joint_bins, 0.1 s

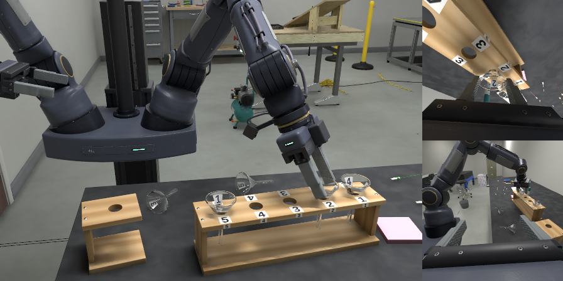R joints -2 16 -13 115 59 80 48, 380 -79 266, -3 97 -23, 100 4 2, 110. L joints 11 39 -4 72 -50 49 68, 614 456 127, 28 42 -86, -84 55 0, 53. Torso joints 519. Camera 1222 210 485, -92 6 -40, 6 100 -1

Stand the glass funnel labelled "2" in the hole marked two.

128 128 128 128 128 128 128 255 128 128 128 128 128 128 128 163 128
